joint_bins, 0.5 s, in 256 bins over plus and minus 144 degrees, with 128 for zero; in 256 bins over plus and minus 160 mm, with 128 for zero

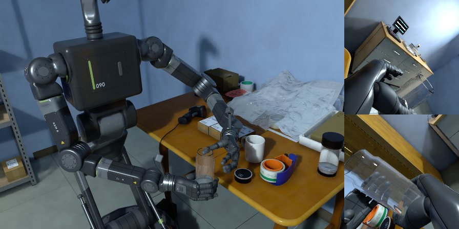R joints 15 -2 -45 66 17 10 81, 468 168 74, 20 98 -4, 98 -20 0, 22, tips 15 24 122, 20 66 123, 4 56 123, -12 60 120, -27 85 110. L joints 14 49 -36 87 158 -34 -27, 460 183 152, 0 -100 -9, -100 0 0, 87, tips 15 5 125, 21 -95 127, 4 -100 126, -12 -99 122, -28 -96 106. Torso joints 342. Camera 1086 -403 725, -75 51 -42, 58 81 -7

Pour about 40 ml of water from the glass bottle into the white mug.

128 128 128 128 128 128 128 19 128 128 128 128 128 128 128 128 128 128 128 128 128 128 128 127 120 130 130 114 133 136 209 128 123 128 128 124 128 128 134 128 128 134 128 128 132 129 128
